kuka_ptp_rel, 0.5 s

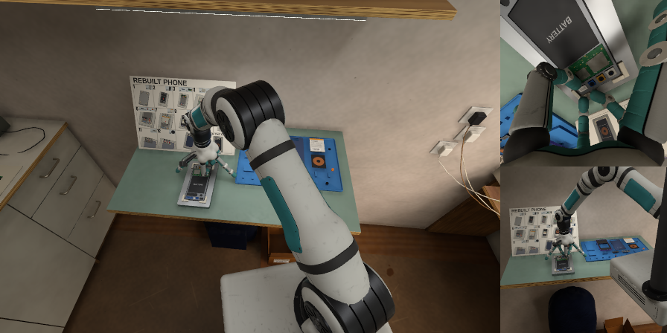R joints -22 52 82 0 46 38, 636 237 23, 0 -1 -100, 96 -26 0, 23, tips 0 -19 133, 113 -36 129, 11 15 133, -12 16 133, -111 -36 131. Torso joints 818. Base. Camera 17 176 817, 60 -11 -80, -17 -99 0

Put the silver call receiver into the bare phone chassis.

PTP_REL {A1 0.57, A2 0.93, A3 -1.80, A4 -1.47, A5 -0.59, A6 0.79}
GRIP(22.9)
SET_ring({ring_x 1.3, ring_y -1.6, ring_z -1.3})
